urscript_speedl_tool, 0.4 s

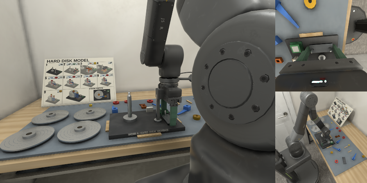R 109 223 481, 0 100 0, 17 0 -99, 78. Base. Camera 261, -1 24 97, 100 3 0

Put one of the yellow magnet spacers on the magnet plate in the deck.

speedl(in_tool([0.000, -0.003, -0.030, 0.00, 0.00, 0.00]), a=5)
rq_move(40)
set_base([0.000, 0.000, 0.000])
